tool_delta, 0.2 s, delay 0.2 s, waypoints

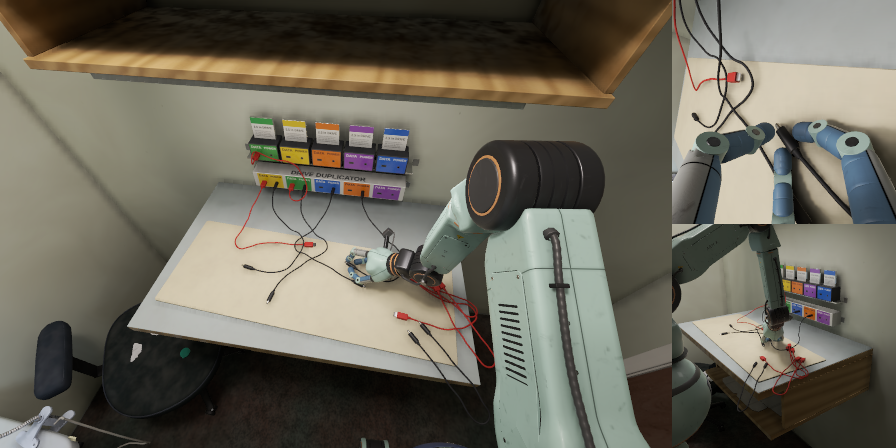R 52 710 442, -64 65 42, 54 76 -35, 20, tips 0 -19 147, 16 9 146, -15 7 146. Base. Head 8 50. Camera 1555, 0 77 64, 100 0 0

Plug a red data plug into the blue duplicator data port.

R500502502500500500497t500500500i493497498m506499499 B500500500
